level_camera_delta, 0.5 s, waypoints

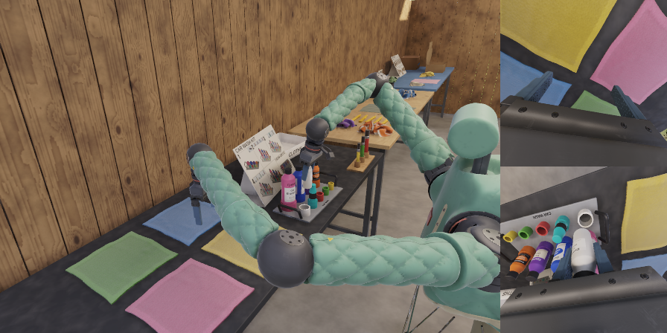R 204 583 1247, -16 98 12, -59 1 -80, 36. L -181 591 1000, 0 100 0, -32 0 -95, 110. Base. Camera 774, -2 39 92, 100 5 0

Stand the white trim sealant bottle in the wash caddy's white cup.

R490577493499500502494 L501500500 B500500500
